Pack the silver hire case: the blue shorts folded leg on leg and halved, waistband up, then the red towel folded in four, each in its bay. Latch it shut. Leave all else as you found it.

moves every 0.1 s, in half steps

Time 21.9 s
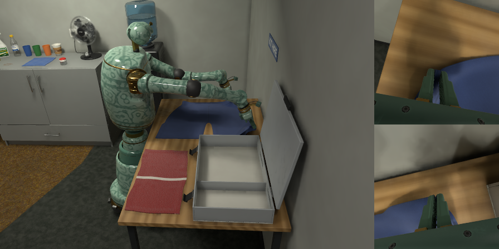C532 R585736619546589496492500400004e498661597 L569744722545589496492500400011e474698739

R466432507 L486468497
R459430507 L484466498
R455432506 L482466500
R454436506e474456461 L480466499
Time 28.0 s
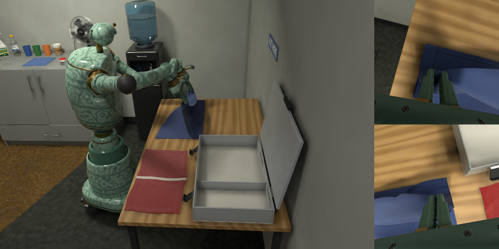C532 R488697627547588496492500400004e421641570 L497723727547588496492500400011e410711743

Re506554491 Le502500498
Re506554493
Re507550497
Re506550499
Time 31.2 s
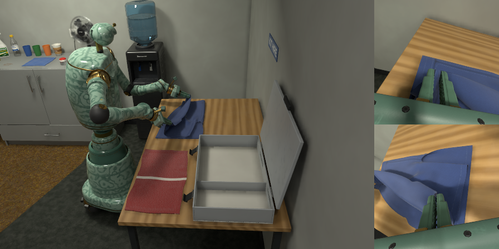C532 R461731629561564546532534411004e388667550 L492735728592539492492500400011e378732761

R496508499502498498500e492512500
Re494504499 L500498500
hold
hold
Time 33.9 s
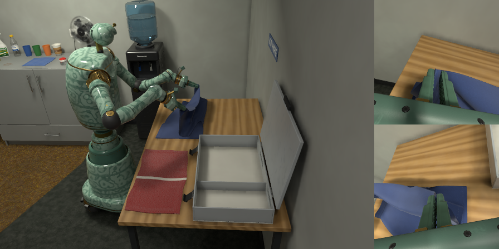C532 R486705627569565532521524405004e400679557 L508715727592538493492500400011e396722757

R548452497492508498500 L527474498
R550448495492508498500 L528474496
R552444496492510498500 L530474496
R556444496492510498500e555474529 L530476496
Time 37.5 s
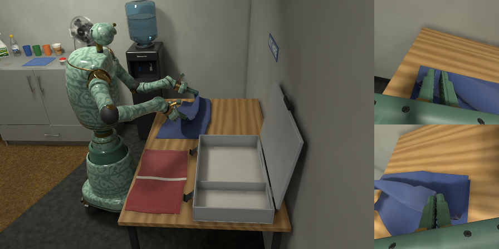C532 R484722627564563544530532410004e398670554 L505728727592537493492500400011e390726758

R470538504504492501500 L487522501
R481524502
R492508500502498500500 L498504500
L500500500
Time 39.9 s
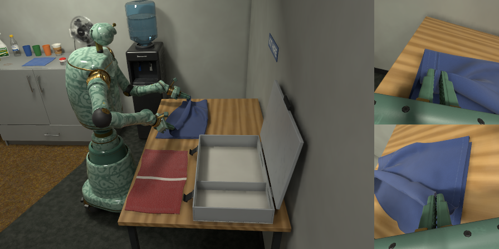C532 R464739629562563548533534412004e389674551 L491738728591540493492500400011e377732760

R484518500e477530501 L487512501502500502500
R486512499e479524501 L489508502
L494504501
hold
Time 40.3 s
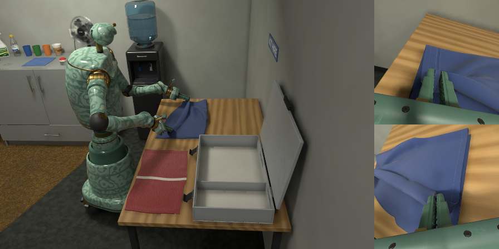C532 R462742628562563548533535412004e385679551 L490740729591541493492500400011e375733761

hold
hold
hold
R490502500497500503500
R481504502497500505500 L502500502
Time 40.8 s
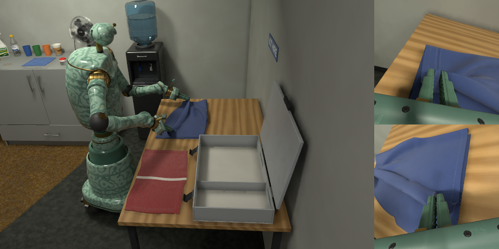C532 R461742628561564547533534412004e385678551 L490740728591541493492500400011e375733761

R477504503497498505500e494496499
R479504501495498505536e494498499 L500502502500500500529
R484502500495500505500e498496498
R488500499497500505523e502492498 L498500502500500500517
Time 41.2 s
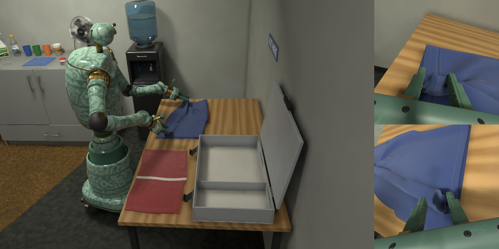C532 R457743629558567545532533411040e384678551 L490740729591541493492500400040e375733761

R488498497497500505500 L496496501500500502500
R486494499497498505500 L491494502499500504500
R480486497496498507500 L483490504500500508500
R477478495494498509500 L473482508501500513500
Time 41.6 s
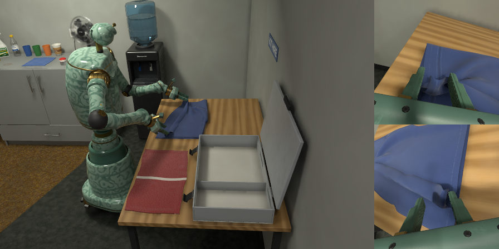C532 R454741628555571544531532410045e385673550 L488739729590544493492500400044e375733761

R471468491493498511500 L466472513502500517500e502496511
R472460489493498513500 L462466514503500521500e509496506
R474452488491498512500 L462456516502500525500e519494496
R476448488491498512500 L463452516502498529500e528494484
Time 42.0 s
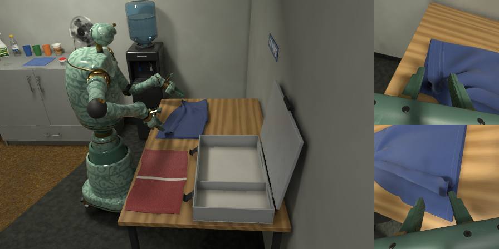C532 R449735626549577541530530409045e387657550 L481733731584554493492501400044e376732762

R482450490494498509500 L470454514502500525500
R487458493496498507500 L479462512501500521500
R493474496 L490476506501500513500
R498490498500500502500 L498490502
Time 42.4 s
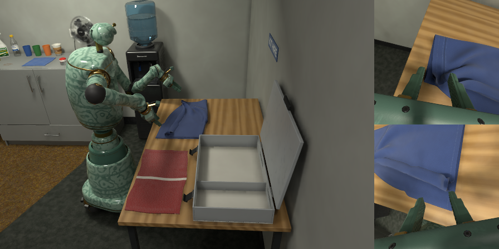C532 R446725624544581538529527408045e388641552 L475724734574567494492500400044e382731759

hold
R500500500
hold
Re490516491
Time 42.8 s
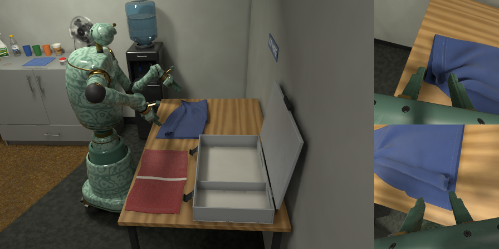C532 R446725624543582538529528408045e388641552 L475724734573568494492500400044e382731758

Re482532488
Re479538485
R498500500e485536493
Re485530493
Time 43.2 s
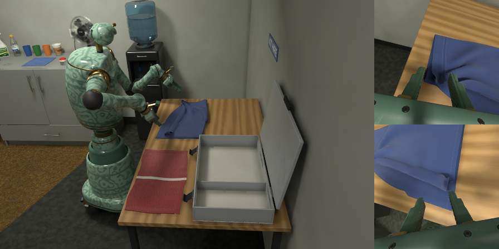C532 R446725624543582538529528408045e384648550 L475724734573568494492500400044e382730758

Re489528495
Re487524493
Re491522496
hold
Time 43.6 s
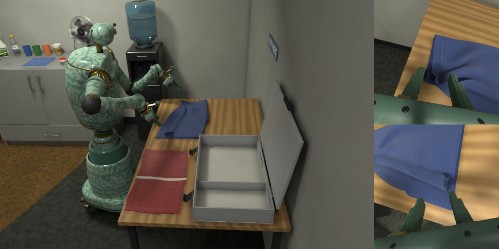C532 R446725624544581538529528408045e382653549 L475724734573568494492500400044e382730758

Re496514499
Re494518499
Re494520499
hold
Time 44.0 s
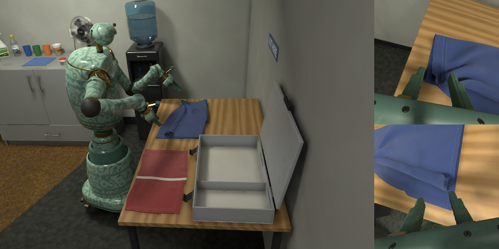C532 R446725624544582538529527408045e380657549 L475724734573568494492500400044e382731758

Re494512499 Le500500502
hold
Re494514499 Le500500502
hold
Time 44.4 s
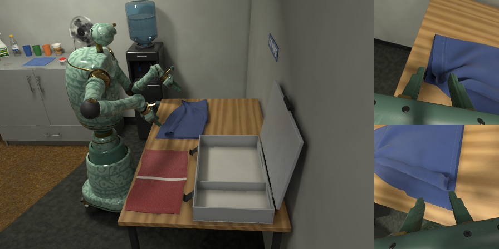C532 R446725624544582538529527408045e379659548 L475724734573568494492500400044e382730758

hold
hold
hold
R509498506497504503503 L505500487501500506503
R520498511494510509507 L513500472501502513507
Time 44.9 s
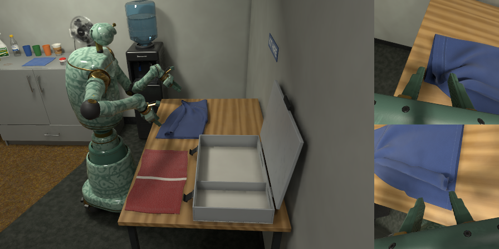C532 R447725625543582537528527408048e381660548 L476724733572569494492500400047e383730757

R527502514491512512500 L519500461503504515500
R529502517489512512505 L520502457503506515504
R530502519489514514500 L518504455502506517500
R534504522487516513505 L517506453502506519505
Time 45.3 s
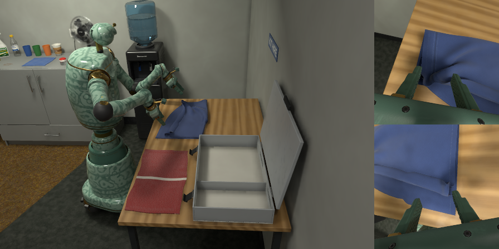C532 R452725627539588528518523404057e395665552 L480725726565576493489501401055e392726749

R536508523486518515500e586512538 L517508451503506521500
R537506525486518517506 L518510449503506521505
R535508525486518517500 L518512449503506521500
R535512526486516517505 L516514448503506521505
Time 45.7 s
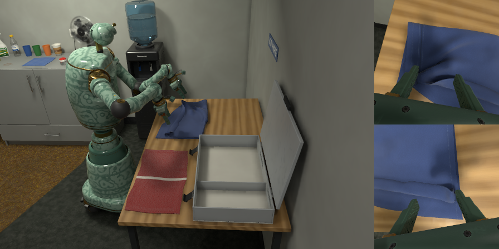C532 R461727633529595513502513401068e412667561 L484728714550586493484501401065e400720739

R535512528486516517500 L512514449503506521500e536464467
R535512528486518515506 L509516451503506521504e537462480
R533516528488518516500 L508518455504506519500e537460490
R531518528493516515507 L507522459504506519504e534460493
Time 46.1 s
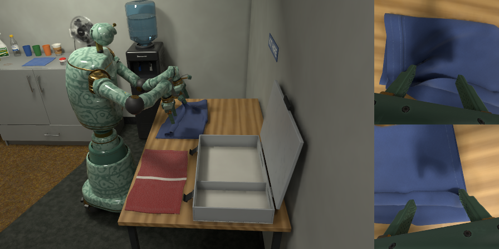C532 R468731639518598500488502401079e427668574 L487732704535593493480501402074e408711734

R527524525499516514500 L505526460502506517500e531460497
R526532522501516513505 L504528464503506515500e528462496
R522534521503514513500 L502526472503506513500
R518530519504512511500 L501524476501504513500
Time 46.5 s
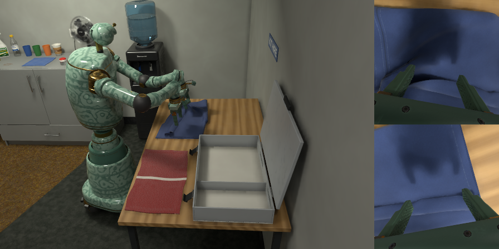C532 R473736643509600498478500403091e433672583 L488737697525597495477501403078e414703732

R510518510 L499514485501502506500
R503506505500504500500 L499504494500502502503
R498498502
L500498500500500500500
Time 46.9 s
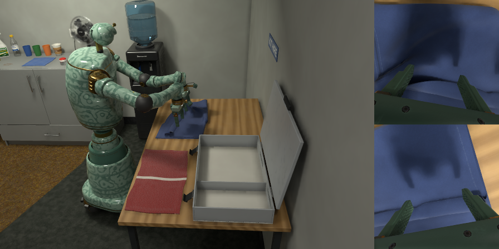C532 R475739646505600499473500404091e434673586 L489740695520598495475500403081e415701730

hold
hold
hold
R498508500 L498506500
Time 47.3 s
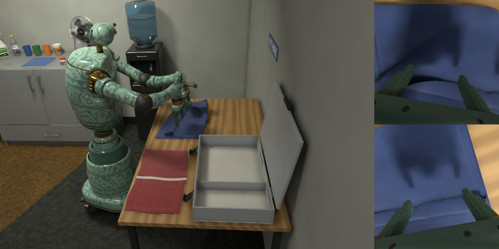C532 R475740646505600499473500404091e434673585 L489740694520598495475500403081e415701730

R498520500 L498516500
R498526500 L498522500
R498528502 L500524500
R498526502 L500522498
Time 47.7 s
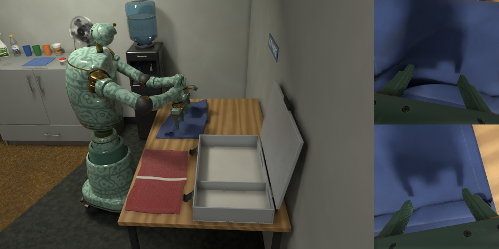C532 R475745646505600499473500404091e434676586 L489745694520598495475500403081e415702730

R498522500 L498518498
R498512500 L498510500
R498504500
hold
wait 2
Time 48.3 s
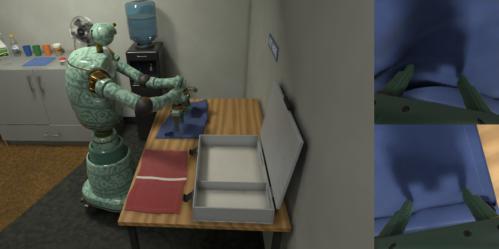C532 R475748646505600499473500404091e434677586 L489747694520598495475500403081e415702730

hold
Le509494516
L500498498e516484530
Le519478535
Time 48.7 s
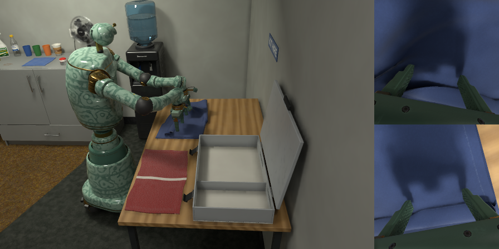C532 R475748646505600499473500404091e434677586 L489747694520598495475500403081e416701733

Le517474533
L498500500500502500500e517472533
Le518470531
R498502500 L498502502e515476524
